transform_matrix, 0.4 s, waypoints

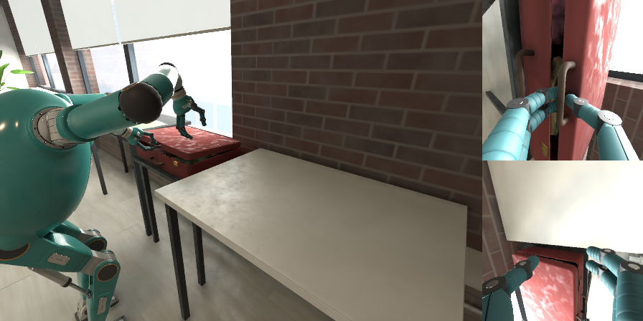R 482 -310 310, 42 1 -91, -91 -3 -42, 70, tips 0 -44 146, 12 43 146, -12 43 147. L 476 98 149, 78 3 -62, 62 2 78, 5, tips 0 12 146, 12 -10 147, -12 -10 146. Base. Camera -44 -1087 552, 66 65 -38, 70 -71 0
right matrix: 0.033 -0.909 0.416 0.482 -0.999 -0.032 0.009 -0.310 0.005 -0.416 -0.909 0.310; gripper: 0.070; thumb: 0.000 -0.044 0.146; index: 0.012 0.043 0.146; middle: -0.012 0.043 0.147
left matrix: -0.036 0.623 0.781 0.476 0.999 0.018 0.031 0.098 0.005 0.782 -0.623 0.149; gripper: 0.005; thumb: 0.000 0.012 0.146; index: 0.012 -0.010 0.147; middle: -0.012 -0.010 0.146
base: 0.000 0.000 0.000

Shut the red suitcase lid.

left matrix: -0.035 0.618 0.785 0.475 0.999 0.022 0.027 0.098 -0.001 0.786 -0.618 0.146; gripper: 0.003; index: 0.012 -0.008 0.146; middle: -0.012 -0.008 0.146
